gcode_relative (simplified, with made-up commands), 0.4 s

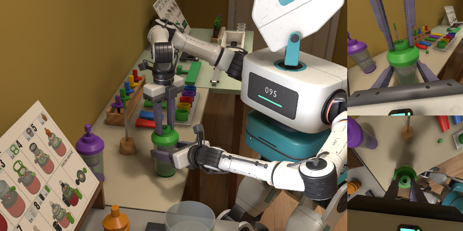R 433 -183 938, 0 0 -100, -100 -9 0, 39. L 433 -186 854, 3 -94 -34, -100 -3 0, 78. Base. Camera 1133 820 1663, -52 -70 -49, -80 60 -1

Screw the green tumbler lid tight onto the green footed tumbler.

T1 G91 G1 X0.0 Y0.0 Z0.0 A0.0 B-0.1 C-15.5 S30.1
T2 G91 G1 X0.0 Y0.0 Z0.0 A0.0 B0.0 C0.0 S70.0
